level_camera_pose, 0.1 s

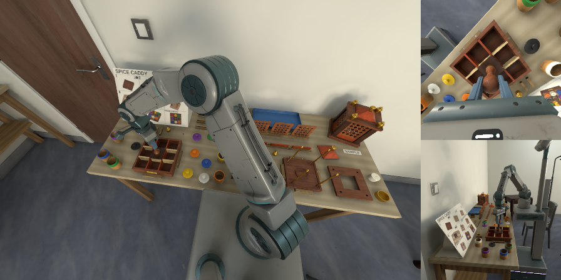R -272 604 386, 0 100 0, -71 0 70, 32. Base. Head 9 56. Camera 738, 0 83 56, 100 0 0
R432651347500600500429500570032 B500500500 E500500

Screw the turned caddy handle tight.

R432651347500600501472499596000
